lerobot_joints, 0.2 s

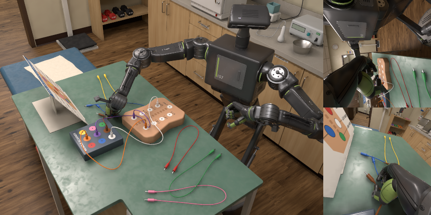R joints 84 42 -103 66 64 -101 165, 539 -453 896, 25 -22 -94, -68 -73 0, 2, tips 18 34 106, 19 59 108, 6 43 75, -10 40 66, -21 39 60. L joints 54 64 -38 119 129 -74 -109, 365 147 1088, 44 -59 -68, 80 60 -1, 12, tips 18 -28 106, 18 -66 107, 7 -44 74, -10 -41 66, -21 -39 60. Torso joints 432. Base. Camera 1345 589 1989, -60 -50 -62, -64 77 1
{"right_j1.pos": 84.4, "right_j2.pos": 42.2, "right_j3.pos": -103.3, "right_j4.pos": 65.8, "right_j5.pos": 63.8, "right_j6.pos": -101.4, "right_j7.pos": 164.8, "right_grip.pos": 2, "right_thumb_x.pos": 18.1, "right_thumb_y.pos": 34.1, "right_thumb_z.pos": 106.3, "right_index_x.pos": 18.5, "right_index_y.pos": 58.8, "right_index_z.pos": 107.8, "right_middle_x.pos": 5.8, "right_middle_y.pos": 43.2, "right_middle_z.pos": 74.5, "right_ring_x.pos": -10.0, "right_ring_y.pos": 40.3, "right_ring_z.pos": 66.1, "right_little_x.pos": -21.3, "right_little_y.pos": 39.0, "right_little_z.pos": 59.9, "left_j1.pos": 54.1, "left_j2.pos": 64.5, "left_j3.pos": -37.9, "left_j4.pos": 119.3, "left_j5.pos": 129.1, "left_j6.pos": -74.4, "left_j7.pos": -109.0, "left_grip.pos": 12, "left_thumb_x.pos": 17.6, "left_thumb_y.pos": -27.9, "left_thumb_z.pos": 106.5, "left_index_x.pos": 17.7, "left_index_y.pos": -65.7, "left_index_z.pos": 107.4, "left_middle_x.pos": 6.6, "left_middle_y.pos": -43.7, "left_middle_z.pos": 74.0, "left_ring_x.pos": -9.6, "left_ring_y.pos": -40.5, "left_ring_z.pos": 66.0, "left_little_x.pos": -20.9, "left_little_y.pos": -38.8, "left_little_z.pos": 59.9, "t1.pos": 432.3, "forward.pos": 0.0, "left.pos": 0.0, "turn_left.pos": 0.0}

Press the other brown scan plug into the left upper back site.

{"right_j1.pos": 84.0, "right_j2.pos": 42.1, "right_j3.pos": -103.4, "right_j4.pos": 65.5, "right_j5.pos": 63.8, "right_j6.pos": -101.0, "right_j7.pos": 164.8, "right_grip.pos": 1, "right_thumb_x.pos": 17.1, "right_thumb_y.pos": 31.6, "right_thumb_z.pos": 106.2, "right_index_x.pos": 18.5, "right_index_y.pos": 53.9, "right_index_z.pos": 107.8, "right_middle_x.pos": 5.8, "right_middle_y.pos": 43.3, "right_middle_z.pos": 74.7, "right_ring_x.pos": -10.3, "right_ring_y.pos": 40.3, "right_ring_z.pos": 66.2, "right_little_x.pos": -20.9, "right_little_y.pos": 39.8, "right_little_z.pos": 59.4, "left_j1.pos": 54.1, "left_j2.pos": 64.4, "left_j3.pos": -38.0, "left_j4.pos": 119.3, "left_j5.pos": 129.1, "left_j6.pos": -74.4, "left_j7.pos": -109.0, "left_grip.pos": 13, "left_thumb_x.pos": 17.7, "left_thumb_y.pos": -28.2, "left_thumb_z.pos": 106.3, "left_index_x.pos": 17.7, "left_index_y.pos": -65.8, "left_index_z.pos": 107.3, "left_middle_x.pos": 6.6, "left_middle_y.pos": -43.7, "left_middle_z.pos": 74.1, "left_ring_x.pos": -9.7, "left_ring_y.pos": -40.6, "left_ring_z.pos": 65.4, "left_little_x.pos": -20.7, "left_little_y.pos": -38.7, "left_little_z.pos": 60.0, "t1.pos": 432.1, "forward.pos": 0.0, "left.pos": 0.0, "turn_left.pos": 0.0}
